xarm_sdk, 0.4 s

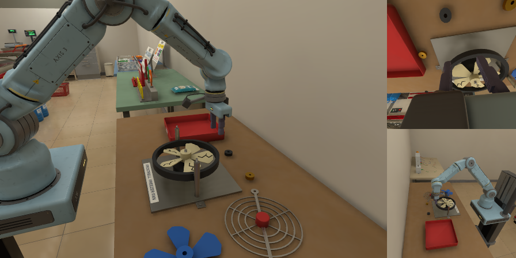R 628 4 133, 0 0 -100, 6 -100 0, 44. Base. Camera 356 -621 429, 28 87 -41, 95 -31 -2
arm.set_servo_cartesian([628.1, 4.0, 133.0, -179.8, -0.2, 3.5])
arm.set_gripper_position(517)
base.move(0.0, 0.0, 0.0)

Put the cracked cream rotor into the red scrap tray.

arm.set_servo_cartesian([528.2, -28.3, 135.1, -180.0, 0.0, 19.5])
base.move(0.0, -0.1, 0.0)
